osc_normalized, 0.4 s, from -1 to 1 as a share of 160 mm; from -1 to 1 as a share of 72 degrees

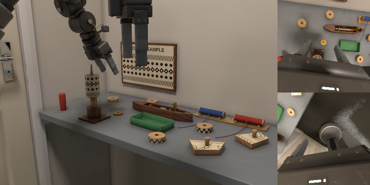R 453 62 299, 0 0 -100, 0 -100 0, 110. L 471 579 185, 44 23 -87, 46 -89 0, 74. Base. Camera 330 -474 366, 23 94 -25, 97 -24 -2

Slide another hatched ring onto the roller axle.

[0.000, 0.000, 0.000, 0.000, 0.000, 0.000, -1.00, 0.487, 0.194, -0.158, -0.003, -0.002, 0.000, -0.21, 0.000, 0.000, 0.000]
